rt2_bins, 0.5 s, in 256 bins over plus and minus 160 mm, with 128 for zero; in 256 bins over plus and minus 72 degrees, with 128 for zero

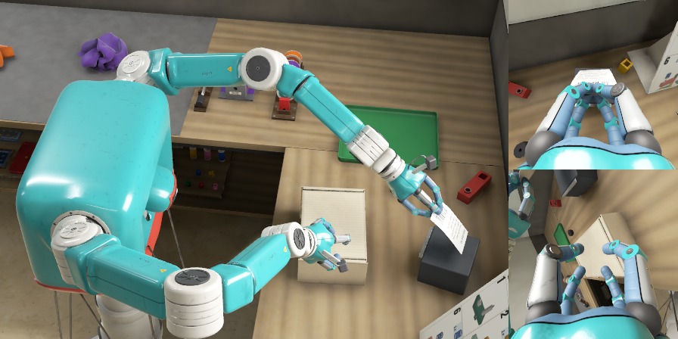R 524 -78 170, 46 58 -67, -85 7 -53, 39, tips 0 -27 123, 27 0 123, 0 26 123, -26 0 123. L 745 30 189, 75 -22 -62, 21 -81 55, 1, tips 0 7 122, 6 0 123, 0 -7 122, -7 0 123. Base. Camera 487 -1188 1454, -8 72 -69, 99 11 -1

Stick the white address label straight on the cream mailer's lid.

0 128 128 128 128 128 128 174 128 128 128 128 128 128 128 128 128 128 128 128 48 142 130 128 128 143 255 128 125 126 124 128 124 129 133 124 131 128 126 128 128 128
